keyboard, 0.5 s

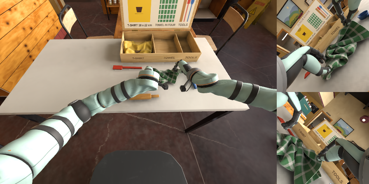R 201 426 416, -20 82 53, -29 -57 77, 0, tips 12 33 106, 16 40 105, 4 39 106. L 54 451 374, 1 97 25, -5 25 -97, 24, tips 13 -21 104, 18 -58 105, 3 -57 105. Base. Head 0 46. Camera 1280, 0 85 53, 100 0 0

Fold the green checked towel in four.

L> d1 f11 w3 q1
